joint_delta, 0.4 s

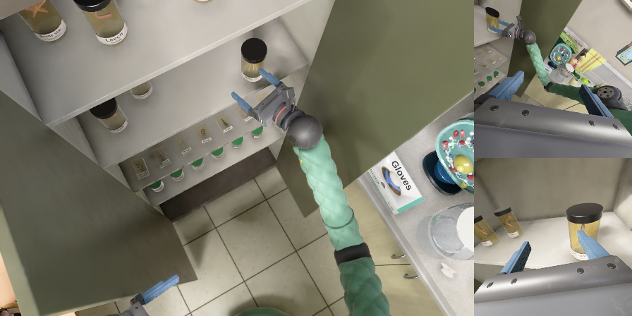R joints 24 22 5 114 -145 59 -7, 873 -369 109, 95 24 -18, 25 -97 2, 92. L joints 63 32 -26 144 -87 73 39, 448 2 349, 10 -92 -38, -92 -23 32, 110. Torso joints 872. Camera 462 -98 1126, 23 -13 -96, -49 -87 0

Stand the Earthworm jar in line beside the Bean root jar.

R576475418459499581507500 L500500500501500500501500
